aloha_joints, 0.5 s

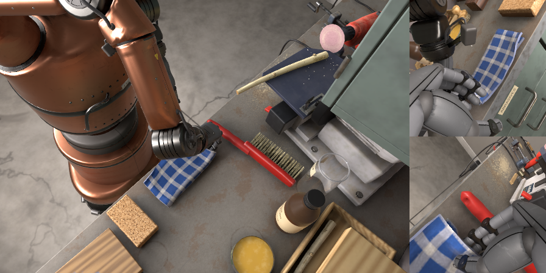R joints -39 79 -48 83 -91 -62 47, 507 60 907, 1 4 -100, 2 100 4, 9, tips 13 17 104, 18 39 104, 3 38 106, -11 38 102. L joints -37 35 -19 142 22 -26 -20, 372 33 993, -3 0 -100, -96 27 3, 32, tips 13 -17 104, 18 -62 105, 3 -61 105, -11 -62 102. Torso joints 207. Camera 725 -238 1630, -28 38 -88, 73 68 6
[-0.644, 0.611, -0.323, 2.486, 0.379, -0.459, -0.341, 0.40, 0.013, -0.017, 0.104, 0.018, -0.062, 0.105, 0.003, -0.061, 0.105, -0.011, -0.062, 0.102, -0.679, 1.381, -0.845, 1.457, -1.583, -1.090, 0.822, 0.11, 0.013, 0.017, 0.104, 0.018, 0.039, 0.104, 0.003, 0.038, 0.106, -0.011, 0.038, 0.102, 0.207]

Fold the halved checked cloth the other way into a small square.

[-0.644, 0.611, -0.323, 2.486, 0.380, -0.459, -0.341, 0.40, 0.013, -0.017, 0.105, 0.018, -0.062, 0.105, 0.003, -0.061, 0.105, -0.010, -0.061, 0.102, -0.647, 1.322, -0.831, 1.498, -1.570, -1.143, 0.765, 0.00, 0.014, 0.034, 0.101, 0.017, 0.033, 0.102, 0.004, 0.035, 0.104, -0.011, 0.038, 0.102, 0.207]
